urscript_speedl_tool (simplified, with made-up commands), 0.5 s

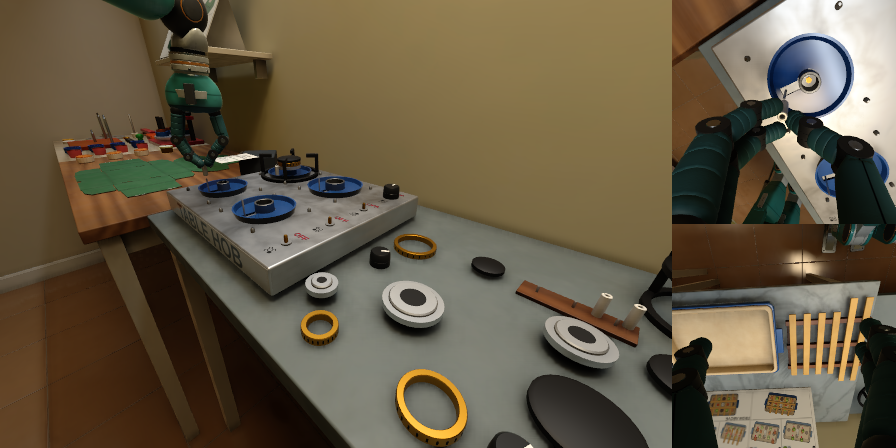R 399 -32 -308, 0 100 1, -71 0 71, 126, tips 0 -75 146, 12 74 147, -12 74 147. L -262 114 527, -8 100 1, 96 8 26, 0, tips 0 9 146, 12 -9 147, -12 -5 145. Base. Head 45 26. Camera 242, 0 44 90, 100 0 0

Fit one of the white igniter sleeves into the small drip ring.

right: speedl(in_tool([0.000, 0.000, 0.000, 0.00, 0.00, 0.00]), a=5)
right: rq_move(0)
right: set_thumb([0.000, 0.000, 0.000])
right: set_index([0.000, 0.000, 0.000])
right: set_middle([0.000, 0.000, 0.000])
left: speedl(in_tool([0.003, -0.002, 0.021, -0.03, -0.01, 0.00]), a=5)
left: rq_move(254)
left: set_thumb([0.000, 0.000, 0.000])
left: set_index([0.000, 0.000, 0.000])
left: set_middle([0.000, 0.000, 0.000])
set_base([0.000, 0.000, 0.000])
set_head([0.00, 0.00])
